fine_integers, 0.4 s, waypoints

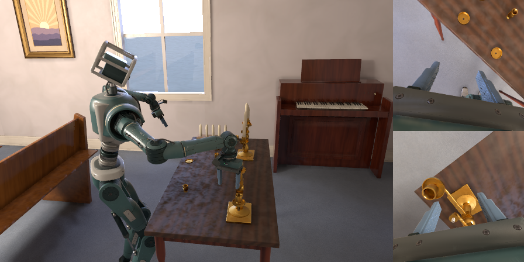R 431 -563 241, 0 -1 -100, -63 78 -1, 73. L 378 388 237, 41 -1 -91, -1 -100 1, 73. Base. Camera -88 -1654 930, 31 89 -34, 94 -34 -3
43054,-56333,24146,10505,-29578,137,7330,37840,38767,23722,30629,-61,6630,7323,0,0,0

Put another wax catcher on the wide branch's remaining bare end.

39891,-46905,23851,14718,-27725,-19,7330,37847,38761,23727,30629,-63,6632,7323,-9,-4,-1
